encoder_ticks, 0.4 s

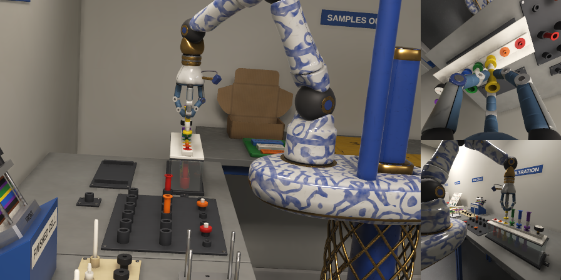R joints -30 24 -68 114 25 59 -80, 406 -172 216, -1 -1 -100, 87 50 -1, 8, tips 0 -10 144, 11 6 145, -11 7 145. Torso joints 568. Base. Camera 450 1569 512, -7 -98 -21, -100 5 7
1710,2319,1278,3343,2333,2725,1142,8,0,-10,144,11,6,145,-11,7,145,568,0,0,2048

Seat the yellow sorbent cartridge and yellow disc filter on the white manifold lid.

1711,2320,1281,3349,2336,2715,1140,44,0,22,119,-29,-17,102,29,-17,103,568,0,0,2048
